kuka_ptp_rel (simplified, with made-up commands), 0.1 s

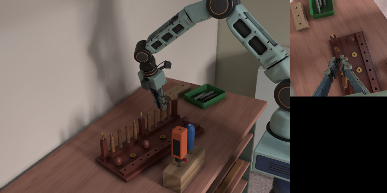R joints 9 44 15 89 -33 59 126, 562 -74 125, -8 -30 -95, -97 24 1, 13. Torso joints 429. Base. Camera -139 1143 938, 47 -74 -48, -85 -52 -4

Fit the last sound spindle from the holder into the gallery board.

PTP_REL {A1 -0.09, A2 0.27, A3 -0.05, A4 -0.25, A5 -0.02, A6 0.01, A7 0.03}
GRIP(6.7)
